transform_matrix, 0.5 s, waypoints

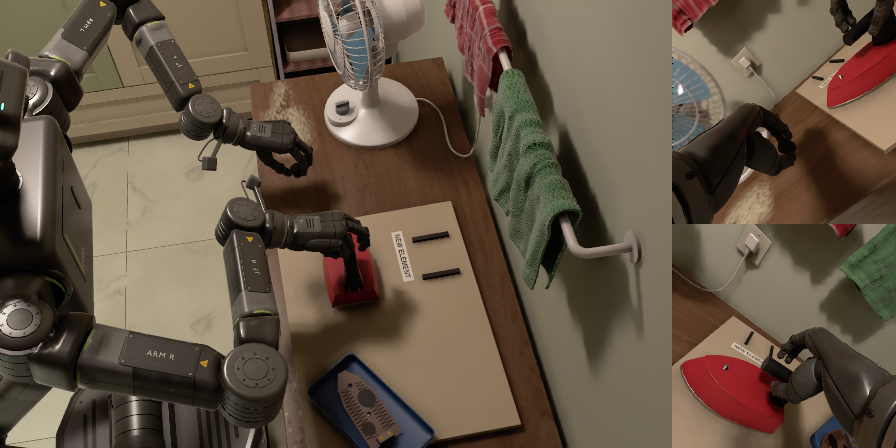R 518 -26 119, 42 -5 -91, 91 -4 42, 37, tips 15 20 125, 24 72 125, 6 72 125, -10 42 58, -22 41 53. L 455 215 72, 36 -8 -93, -90 21 -37, 20, tips 15 -29 124, 23 -62 126, 6 -65 126, -10 -41 64, -21 -39 58. Camera 422 -836 1343, 6 58 -82, 98 -19 -6
right matrix: 0.053 0.905 0.421 0.518 0.998 -0.035 -0.049 -0.026 -0.030 0.423 -0.906 0.119; gripper: 0.037; thumb: 0.015 0.020 0.125; index: 0.024 0.072 0.125; middle: 0.006 0.072 0.125; ring: -0.010 0.042 0.058; little: -0.022 0.041 0.053
left matrix: -0.226 -0.903 0.365 0.455 -0.974 0.211 -0.082 0.215 -0.003 -0.374 -0.928 0.072; gripper: 0.020; thumb: 0.015 -0.029 0.124; index: 0.023 -0.062 0.126; middle: 0.006 -0.065 0.126; ring: -0.010 -0.041 0.064; little: -0.021 -0.039 0.058

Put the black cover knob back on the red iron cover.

right matrix: 0.053 0.906 0.421 0.518 0.998 -0.035 -0.049 -0.026 -0.030 0.423 -0.906 0.141; gripper: 0.048; thumb: 0.015 0.014 0.125; index: 0.024 0.080 0.125; middle: 0.006 0.080 0.125; ring: -0.010 0.041 0.064; little: -0.022 0.040 0.058
left gripper: 0.017; thumb: 0.015 -0.031 0.124; index: 0.023 -0.061 0.125; middle: 0.006 -0.063 0.125
